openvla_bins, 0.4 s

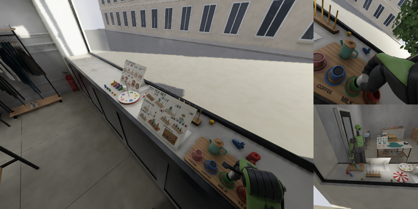R 363 322 485, 1 77 64, 73 -43 52, 25, tips 14 25 124, 23 65 125, 6 66 125, -10 43 56. Base. Camera 672, 0 -77 -63

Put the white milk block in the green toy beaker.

128 139 139 128 124 125 26 128 128 128 128 128 128 128 128 128 128 128 128 128 128 128
